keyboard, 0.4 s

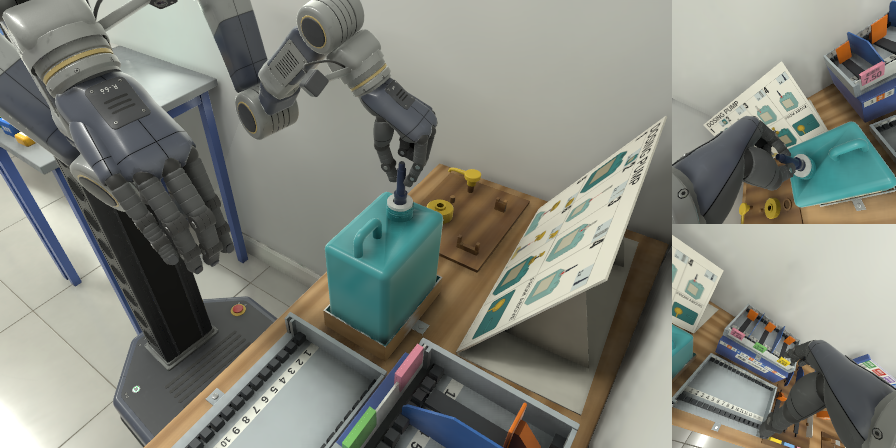R -162 296 357, 0 100 0, 74 0 -67, 96, tips 15 -12 123, 21 106 124, 4 106 125, -13 107 122, -28 104 102. L 75 431 594, 0 100 0, -89 0 46, 2, tips 16 -34 124, 17 -57 126, 7 -45 63, -10 -43 56, -22 -42 51. Base. Camera 694, -3 66 75, 100 5 0

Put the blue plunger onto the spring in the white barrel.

L> f8 x2
